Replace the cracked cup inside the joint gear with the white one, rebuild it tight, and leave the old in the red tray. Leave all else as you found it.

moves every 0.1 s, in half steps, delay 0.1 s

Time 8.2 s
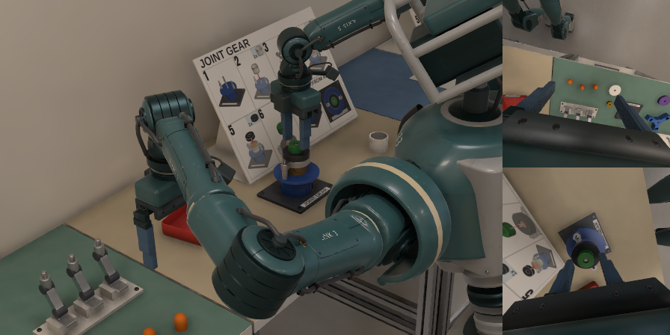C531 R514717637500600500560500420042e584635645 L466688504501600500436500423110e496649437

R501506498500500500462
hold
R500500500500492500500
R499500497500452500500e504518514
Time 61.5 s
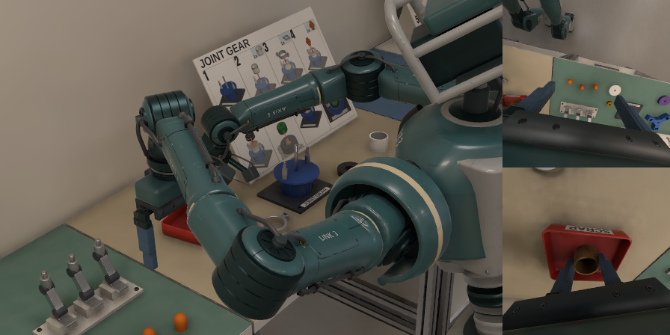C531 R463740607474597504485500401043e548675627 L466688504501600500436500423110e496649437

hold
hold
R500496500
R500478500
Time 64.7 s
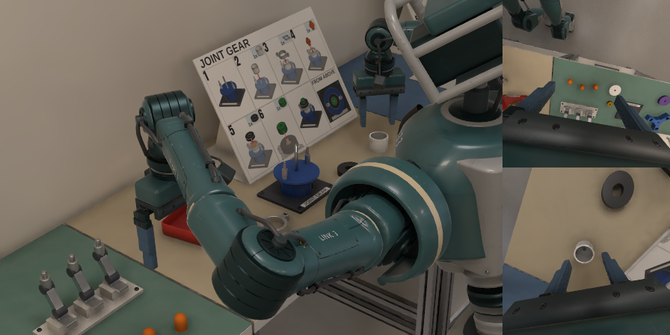C531 R564733684500600499400500491057e634669659 L466688504501600500436500423110e496649437

R500506500
hold
hold
R503518499
R504536497
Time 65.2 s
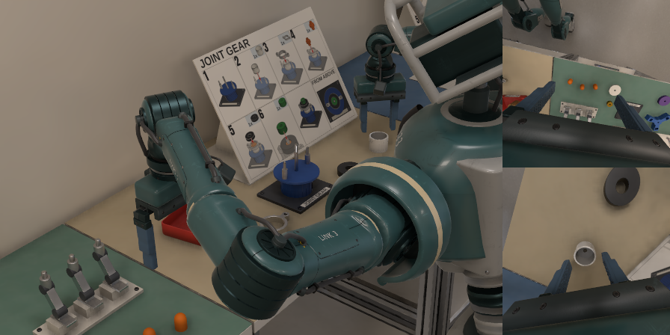C531 R564734684500600500400500490057e634669659 L466688504501600500436500423110e496649437

R503542499
R502536501
R500520500
hold
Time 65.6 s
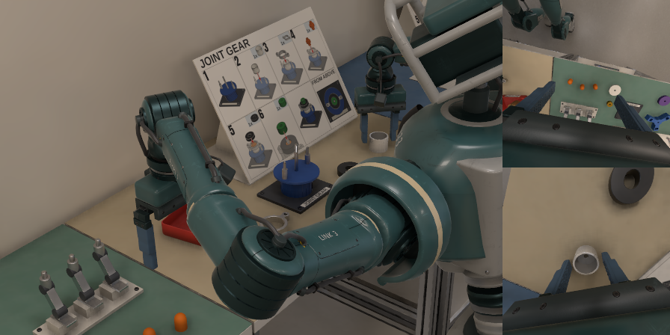C531 R565742684500600500400500491057e633671659 L466688504501600500436500423110e496649437

R500500500
R500500500500500500460
R500500500500500500460
R500500500500500500460
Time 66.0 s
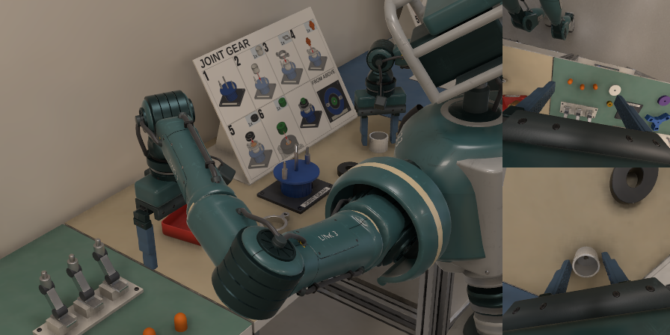C531 R565742684500600500400500491050e633671659 L466688504501600500436500423110e496649437

R500500500500500500460
R500500500500500500490
R500500500500500500490
R500498500500500500490
R500490500
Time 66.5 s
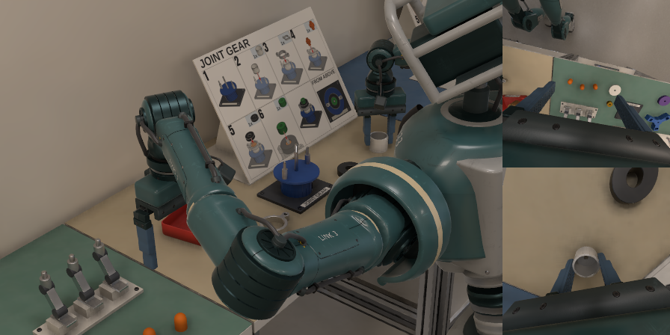C531 R565742684500600500400500490043e633671659 L466688504501600500436500423110e496649437

R498478499
R493456492e498480499
R483440482
R462440466
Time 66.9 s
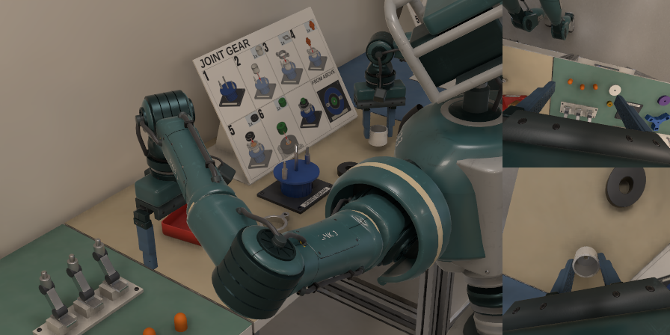C531 R563734682500600500400500491043e634668659 L466688504501600500436500423110e496649437

R445452450
R435458440
R432460436
R430460435
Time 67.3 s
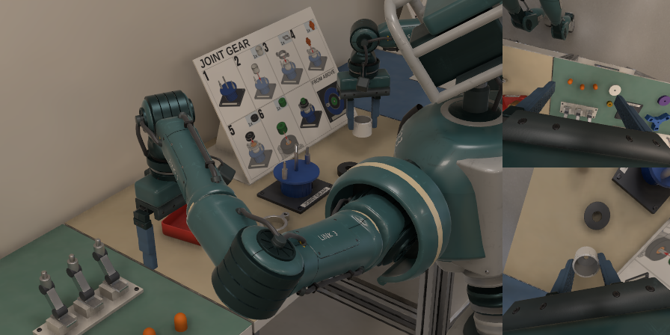C531 R550724670500600500400500490043e624664660 L466688504501600500436500423110e496649437

R430460435e434470501
R431462434
R430462435
R430462435
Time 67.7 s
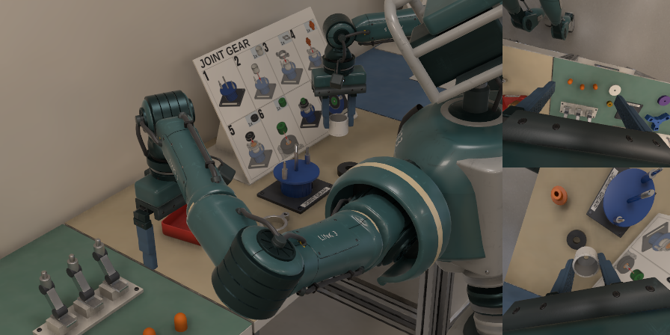C531 R535715656500600500400500490043e609658660 L466688504501600500436500423110e496649437

R430460435
R433462439
R436466441e431472477
R445482450
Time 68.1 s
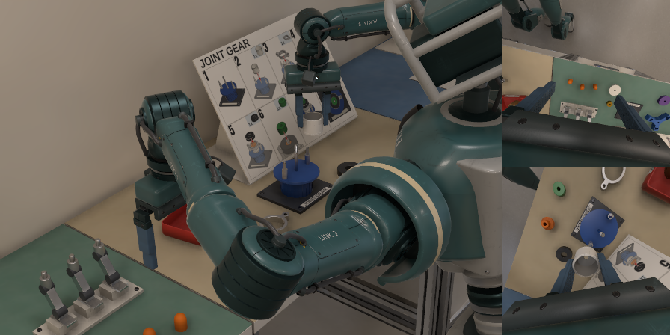C531 R520707643500600500400500490043e594653656 L466688504501600500436500423110e496649437

R457498461
R476514478
R490522490
R499518497
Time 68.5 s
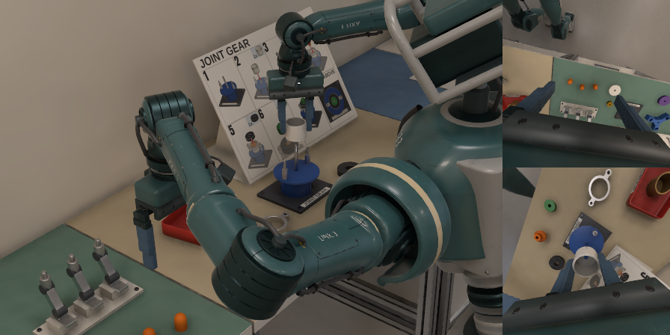C531 R514709637500600500400500491043e587653654 L466688504501600500436500423110e496649437

hold
hold
hold
R500504500
R500510500
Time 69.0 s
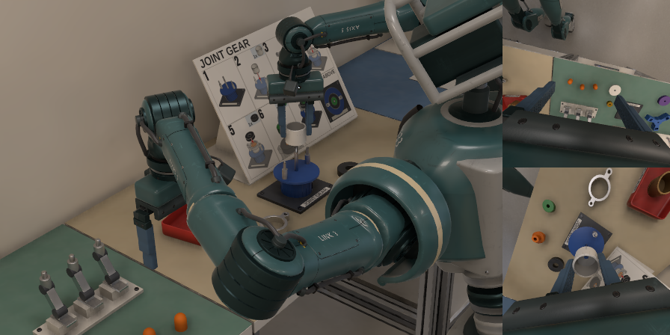C531 R514710637500600500400500490043e587653654 L466688504501600500436500423110e496649437

R500516500
R500518500
R500512500
hold
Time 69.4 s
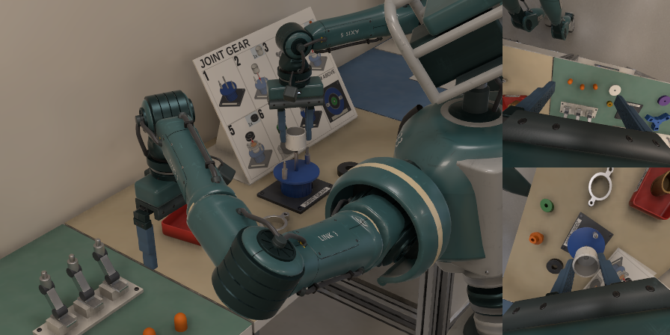C531 R514714637500600500400500490043e587654655 L466688504501600500436500423110e496649437

hold
R500516500
R500534500
R500554500
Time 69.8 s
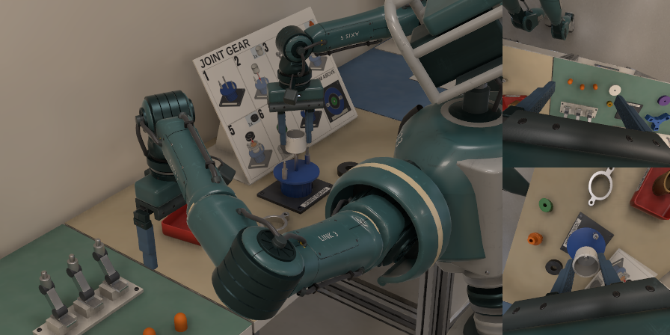C531 R514717637500600500400500490043e587656655 L466688504501600500436500423110e496649437

R502566501
R499560502
R500532500
R500512500
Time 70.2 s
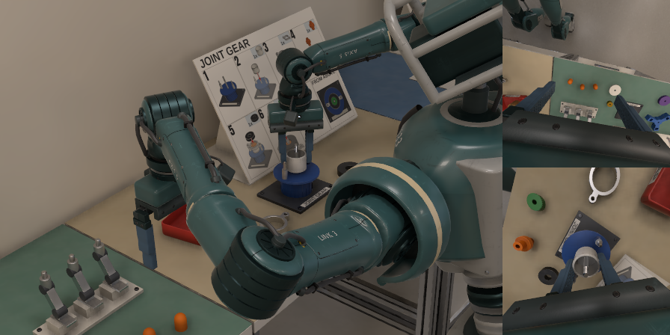C531 R514728637500600500400500490043e586661656 L466688504501600500436500423110e496649437

hold
hold
hold
R500500500500500500514
hold
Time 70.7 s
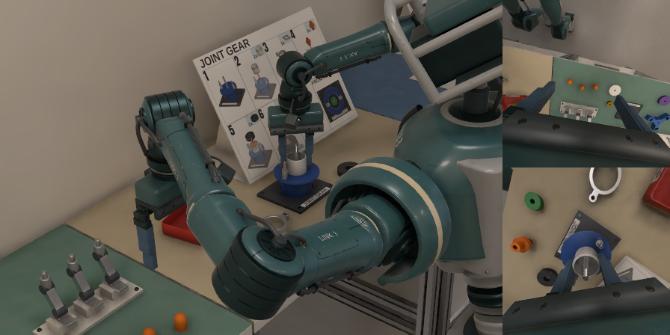C531 R514728637500600500400500490043e586661656 L466688504501600500436500423110e496649437

hold
hold
R500498500
R500482500e499486497
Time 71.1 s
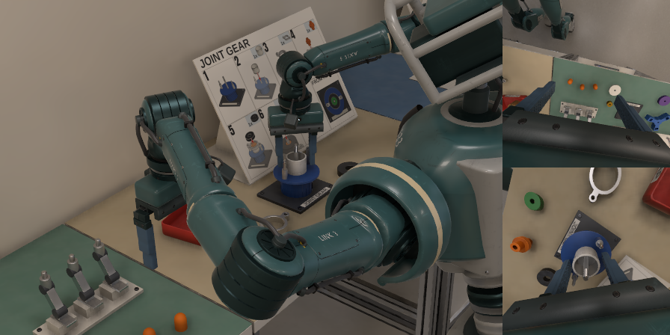C531 R514728637500600500400500490057e586661656 L466688504501600500436500423110e496649437

R500462500e502478496
R498436499e506466494
R499422497500500500514
R495428488
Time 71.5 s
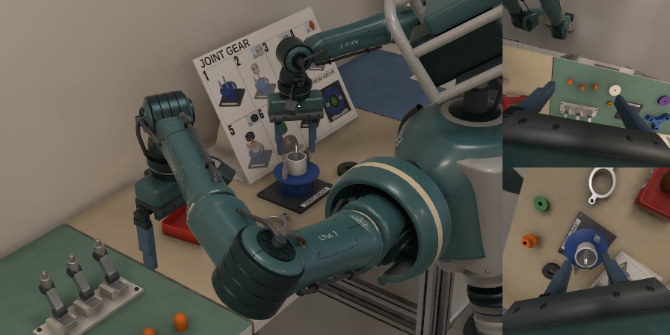C531 R514716637500600500400500490057e587655655 L466688504501600500436500423110e496649437

R490452476500500500515
R485492460
R481526447
R473550431
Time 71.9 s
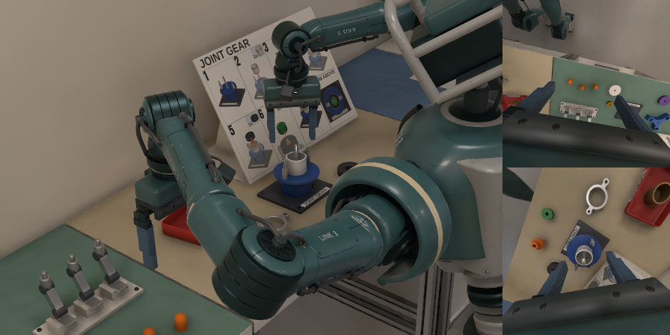C531 R511713629500600500400500490072e582653652 L466688504501600500436500423110e496649437

R469560422
R467566417
R469566418
R473568427500500500500e443526467
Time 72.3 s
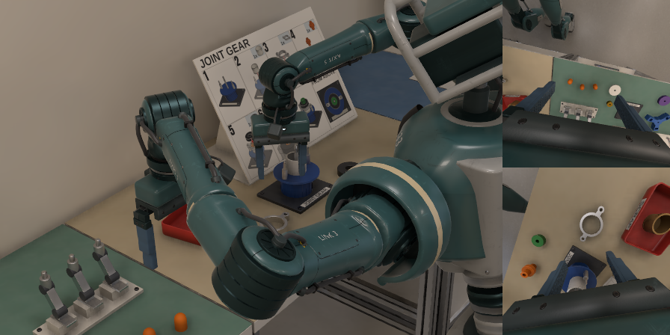C531 R504726612500600500400500490072e569658647 L466688504501600500436500423110e496649437

R477568440e451526469
R485556465
R494538486
R499520497
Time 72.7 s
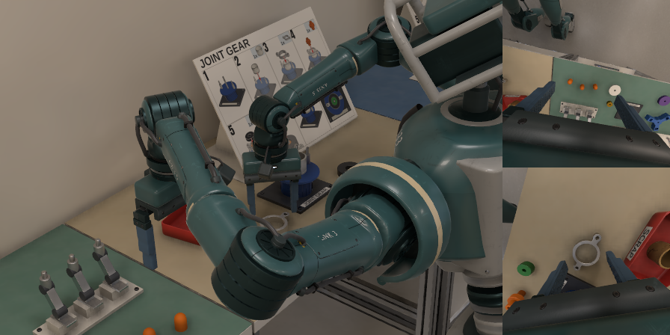C531 R501739603500600500400500490072e562663642 L466688504501600500436500423110e496649437

hold
hold
hold
R500512500
R500526500
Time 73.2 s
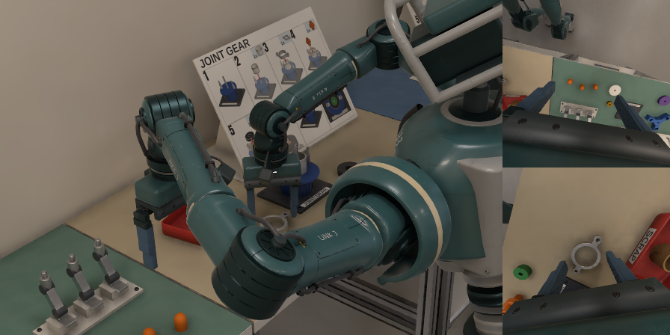C531 R501740603500600500400500490072e562664642 L466688504501600500436500423110e496649437

R500530500
R500524500
R500516500
hold
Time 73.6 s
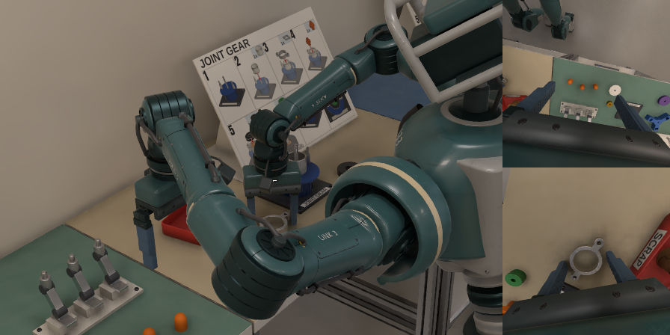C531 R501745603500600500400500490072e561667642 L466688504501600500436500423110e496649437

hold
R500498500500500500460
R500500500500500500460
R500500500500500500460
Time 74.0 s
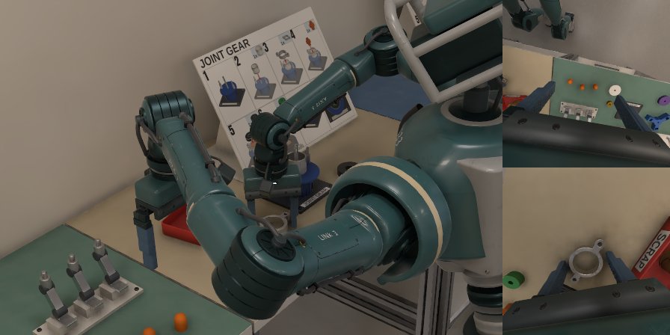C531 R501745603500600500400500490059e561667642 L466688504501600500436500423110e496649437

R500500500500500500460
R500500500500500500490
R500500500500500500490
R500498500500500500490
R500490500
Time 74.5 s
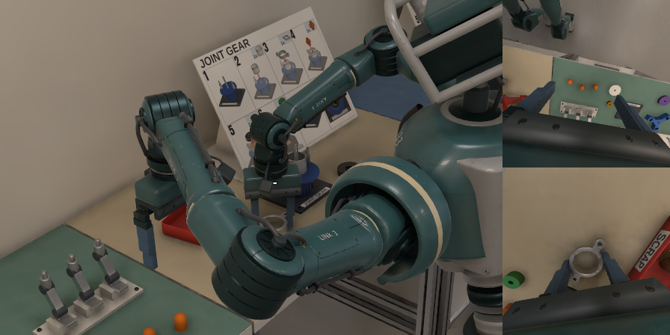C531 R501745603500600500400500490057e561667642 L466688504501600500436500423110e496649437

R502476501
R503448504
R502422508
R507404522
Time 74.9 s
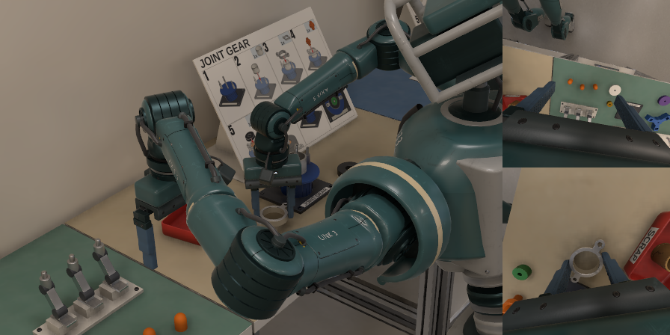C531 R501735604500600500400500490057e563662643 L466688504501600500436500423110e496649437

R514402537
R522410557
R528422571e555462525
R533440583
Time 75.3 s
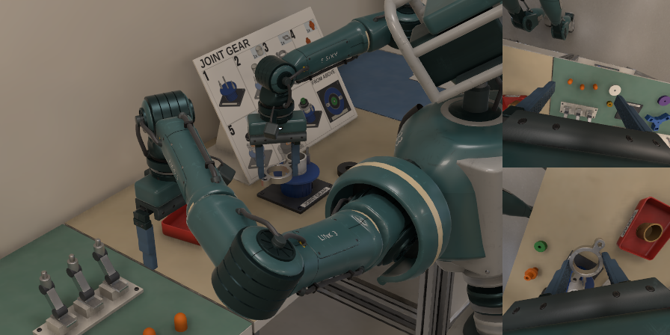C531 R506715615500600500400500490057e573653648 L466688504501600500436500423110e496649437

R535456591
R532474588
R528490574
R521522550
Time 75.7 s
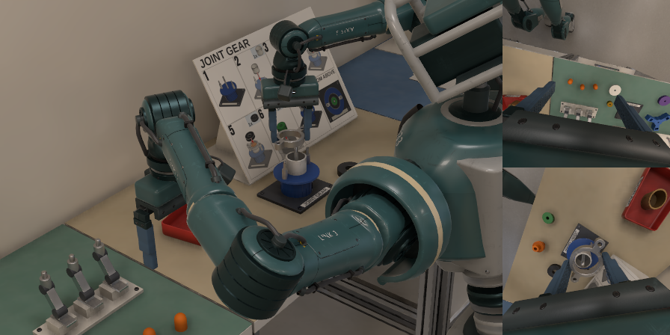C531 R513709633500600499400500490057e585652653 L466688504501600500436500423110e496649437

R512548529
R505552512
R501540503
R498520499
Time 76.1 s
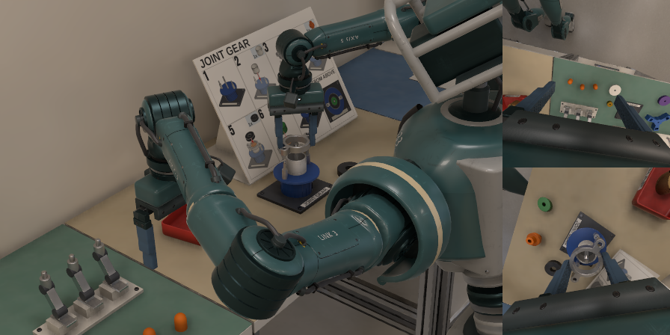C531 R514719637500600500400500490057e587657655 L466688504501600500436500423110e496649437

hold
R500500500
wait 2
R500502500
R500506500
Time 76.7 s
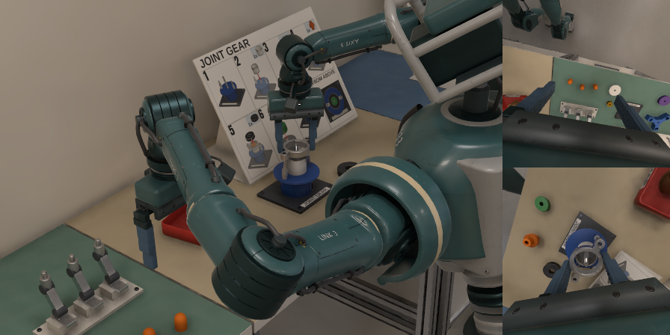C531 R514720637500600500400500490057e587658655 L466688504501600500436500423110e496649437

R500512500e496498498
R500516500
R500516500
R500518500
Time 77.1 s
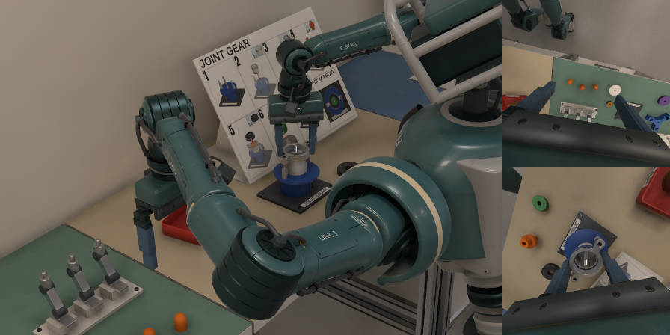C531 R514723637500600500400500490057e586658655 L466688504501600500436500423110e496649437

R500518500
R500516500
hold
R500502500
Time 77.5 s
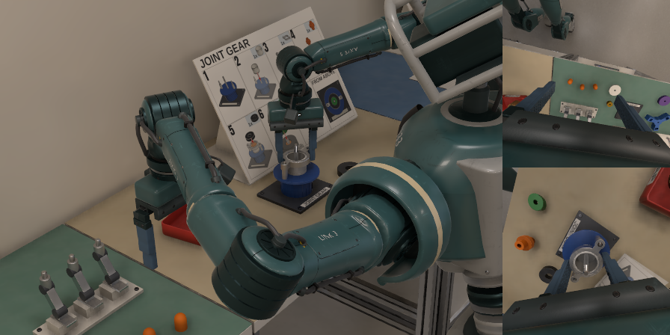C531 R514726637500600500400500490057e586660656 L466688504501600500436500423110e496649437

hold
hold
R500502500500500500514
hold
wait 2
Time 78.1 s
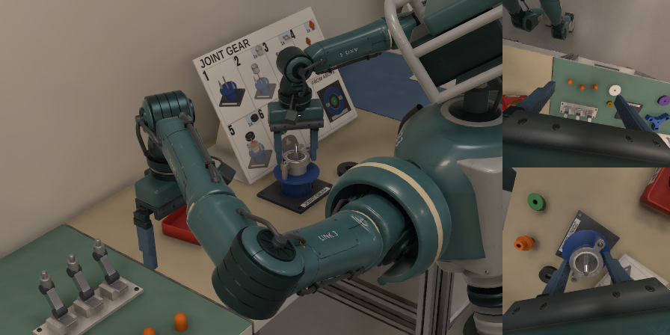C531 R514726637500600500400500490071e586660656 L466688504501600500436500423110e496649437

R500492500
R500478500
R500458500
R500438500
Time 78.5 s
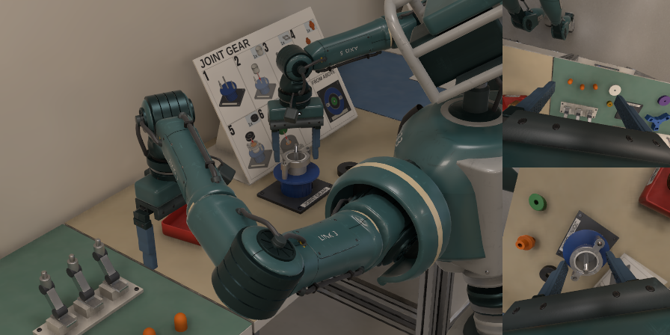C531 R514723637500600500400500490071e587658655 L466688504501600500436500423110e496649437

R505432498500500500467
R515442497
R531468494500500500467
R546500491
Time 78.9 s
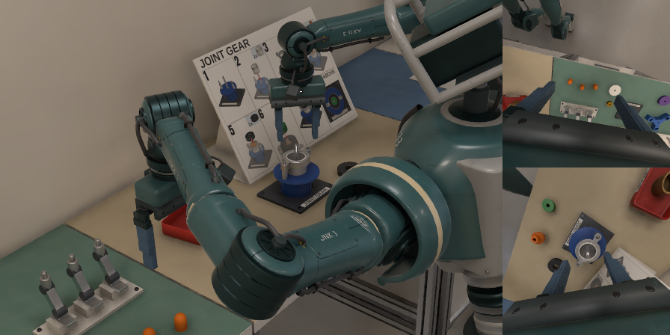C531 R516710636500600500400500490053e590653655 L466688504501600500436500423110e496649437

R560530485e549504515
R574546481
R583552481
R587554481
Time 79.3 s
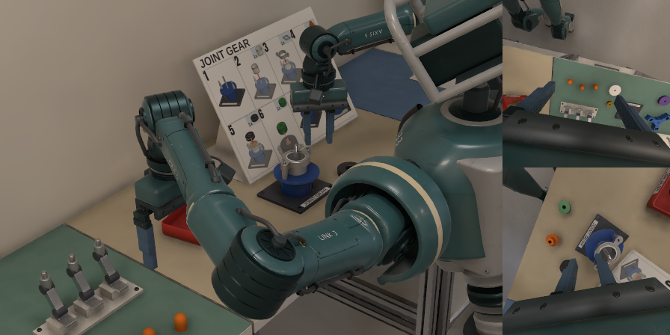C531 R533718633500600500400500490034e603656659 L466688504501600500436500423110e496649437

R583552481
R574548481
R555540486
R532534492
